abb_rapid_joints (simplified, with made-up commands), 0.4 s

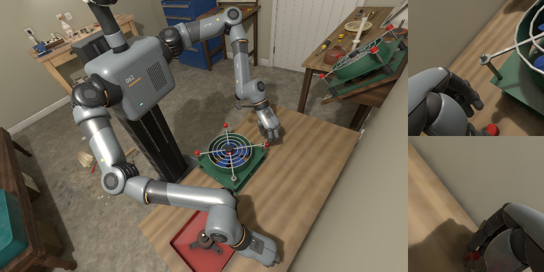R joints 41 33 -35 65 40 -51 15, 732 -243 36, 0 0 -100, 98 21 0, 12, tips 16 32 123, 25 59 125, 6 61 125, -13 42 57. L joints 71 73 -105 113 30 -26 69, 564 178 65, 1 0 -100, -89 46 -1, 30, tips 17 -23 124, 26 -70 125, 6 -70 124, -13 -41 66. Torso joints 658. Base. Camera 772 -376 731, -51 47 -72, 80 57 -20
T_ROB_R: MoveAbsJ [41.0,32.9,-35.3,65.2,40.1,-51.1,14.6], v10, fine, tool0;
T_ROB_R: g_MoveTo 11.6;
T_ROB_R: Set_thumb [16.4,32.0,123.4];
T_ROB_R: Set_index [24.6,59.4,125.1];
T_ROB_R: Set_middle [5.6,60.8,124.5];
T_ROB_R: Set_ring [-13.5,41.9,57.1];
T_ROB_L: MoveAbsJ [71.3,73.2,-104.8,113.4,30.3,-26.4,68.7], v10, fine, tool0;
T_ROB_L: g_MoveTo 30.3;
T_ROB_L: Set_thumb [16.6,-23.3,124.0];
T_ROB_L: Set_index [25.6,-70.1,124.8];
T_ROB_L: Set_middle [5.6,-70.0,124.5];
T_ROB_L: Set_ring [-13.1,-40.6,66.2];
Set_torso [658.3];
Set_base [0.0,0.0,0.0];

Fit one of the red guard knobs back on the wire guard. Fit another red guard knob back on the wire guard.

T_ROB_R: MoveAbsJ [40.4,33.5,-35.1,67.2,40.1,-52.0,14.8], v20, fine, tool0;
T_ROB_R: g_MoveTo 0.3;
T_ROB_R: Set_thumb [18.1,47.8,118.0];
T_ROB_R: Set_index [23.6,50.1,121.9];
T_ROB_R: Set_middle [5.6,52.8,121.4];
T_ROB_R: Set_ring [-13.4,42.5,57.0];
T_ROB_L: MoveAbsJ [71.3,73.2,-104.8,113.4,30.2,-26.4,68.7], v10, fine, tool0;
T_ROB_L: Set_thumb [16.6,-23.0,124.0];
T_ROB_L: Set_index [25.8,-70.1,124.8];
T_ROB_L: Set_middle [5.6,-69.7,124.5];
T_ROB_L: Set_ring [-13.2,-40.5,66.0];
